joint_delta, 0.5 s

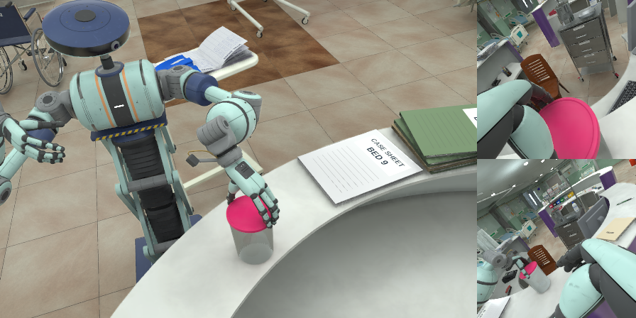R joints 70 34 -13 117 -95 87 -93, 466 -104 1423, -11 90 -41, 99 10 -4, 96, tips 15 -12 123, 21 106 124, 4 106 125, -13 107 122. L joints 94 35 -66 67 48 -95 61, 715 325 1250, 6 -5 -100, -79 -61 -2, 96, tips 15 15 121, 21 -113 121, 4 -113 122, -13 -108 121. Torso joints 491. Camera 1394 244 2011, -76 8 -65, 21 97 -12

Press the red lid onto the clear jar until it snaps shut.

R502497495493497499496500 L478503492507494514510499t502459502i499531507m500519503r501507501
